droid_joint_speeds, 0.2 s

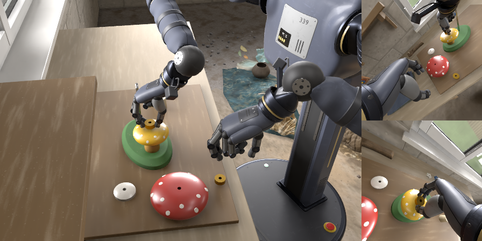R joints 101 13 -108 96 68 -95 127, 550 -50 138, 1 0 -100, 73 -68 0, 22, tips 14 28 124, 24 65 125, 6 65 125, -10 43 56, -22 42 51. L joints 66 66 -52 126 75 -75 26, 471 221 215, 0 0 -100, -86 50 0, 54, tips 15 -12 124, 23 -81 125, 6 -81 126, -10 -40 66, -21 -39 59. Torso joints 623. Base. Camera 859 674 793, -38 -67 -64, -87 50 -1

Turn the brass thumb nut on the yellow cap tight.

[0.00, -0.21, -0.03, -0.34, 0.34, -0.26, 0.47, 0.92, -0.007, -0.060, 0.016, 0.005, 0.021, 0.003, 0.001, 0.018, 0.005, 0.000, 0.000, 0.000, 0.000, 0.000, 0.000, 0.00, 0.00, 0.00, 0.00, 0.00, 0.00, 0.00, 0.43, 0.000, 0.000, 0.000, 0.000, 0.000, 0.000, 0.000, 0.000, 0.000, 0.000, 0.000, 0.000, 0.000, 0.000, 0.000, 0.001, 0.000, 0.000, 0.00]
